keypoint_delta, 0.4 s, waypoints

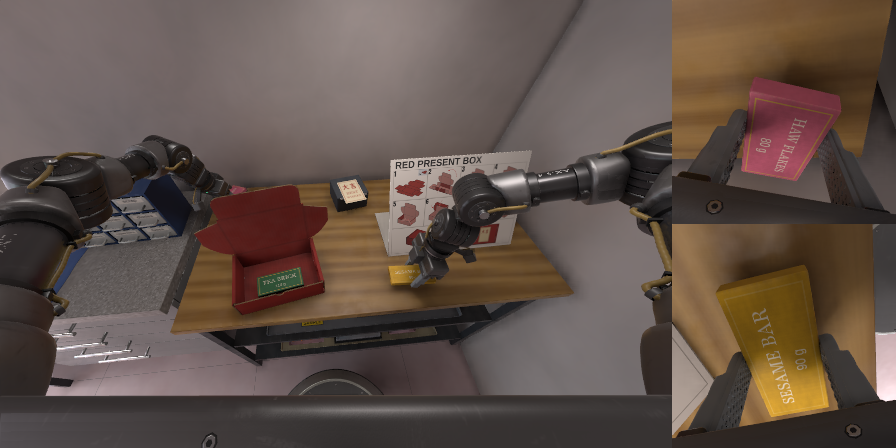R 220 581 303, -17 98 -1, 4 0 -100, 55. L -402 579 610, 12 91 39, -96 0 29, 57. Base. Head 0 50. Camera 627, 0 77 64, 100 0 0

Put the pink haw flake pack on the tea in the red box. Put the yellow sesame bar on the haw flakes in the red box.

R500480499500499495500499504 L485383400546499506514499463 B500500500
